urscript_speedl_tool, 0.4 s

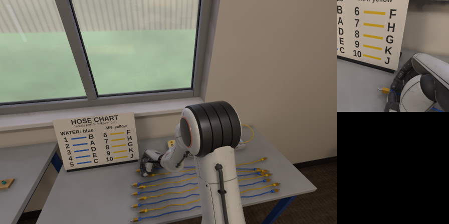R -153 762 540, -52 85 -12, -21 1 98, 0, tips 24 52 155, 26 79 158, 9 62 96, -14 57 86, -30 57 77. Base. Camera 774, 0 56 83, 100 0 0

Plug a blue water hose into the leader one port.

speedl(in_tool([0.042, 0.000, -0.064, 0.00, 0.00, 0.00]), a=5)
rq_move(255)
set_thumb([0.000, -0.001, 0.000])
set_index([0.000, 0.001, 0.000])
set_middle([0.000, 0.000, -0.010])
set_ring([-0.002, 0.002, -0.009])
set_little([-0.002, 0.003, -0.008])
set_base([0.000, 0.000, 0.000])
